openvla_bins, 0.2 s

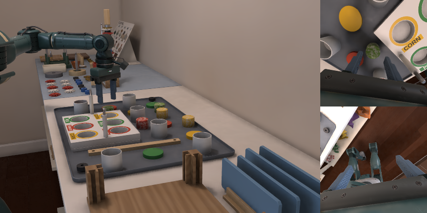R -415 -45 715, 2 96 29, -27 28 -92, 110. L -201 -32 1432, 2 96 29, -64 23 -73, 55. Base. Camera 448, -2 -96 -29

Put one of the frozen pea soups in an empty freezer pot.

128 128 128 128 128 128 255 130 129 128 128 130 127 128 128 128 128
